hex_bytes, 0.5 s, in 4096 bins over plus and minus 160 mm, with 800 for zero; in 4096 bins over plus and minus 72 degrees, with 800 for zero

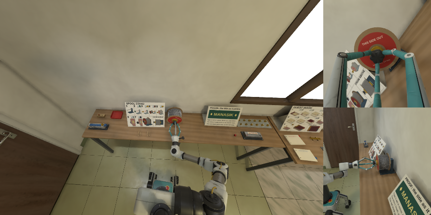R 137 1010 557, 6 0 100, 1 100 0, 38, tips 0 -25 198, 22 13 198, -22 14 198. Base. Camera 1905, 0 79 61, 100 0 0

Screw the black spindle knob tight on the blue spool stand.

7FF7FB8017F6802E4DDD28008008008008008007F87EA7FC800800800
